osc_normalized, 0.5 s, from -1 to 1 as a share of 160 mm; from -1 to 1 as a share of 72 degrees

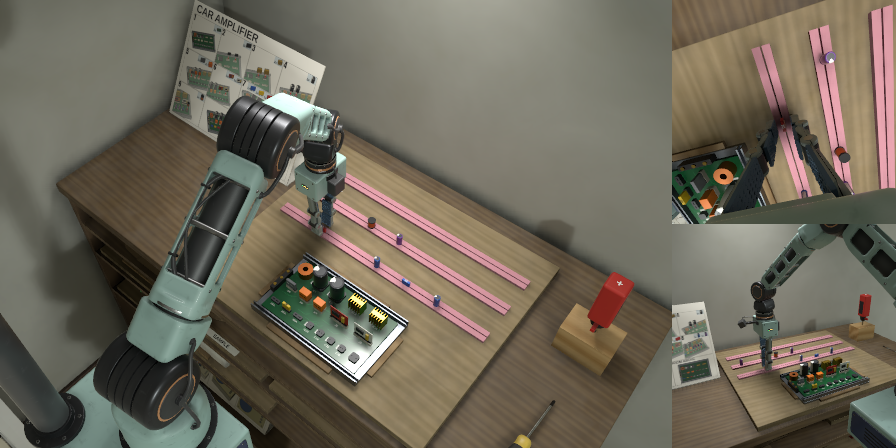R 572 151 53, 0 0 -100, 100 -1 0, 23. Base. Camera -132 -469 1170, 49 41 -77, 63 -77 0

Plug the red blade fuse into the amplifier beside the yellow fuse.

[-0.005, -0.001, -0.035, 0.000, 0.001, 0.007, 1.00, 0.000, 0.000, 0.000]
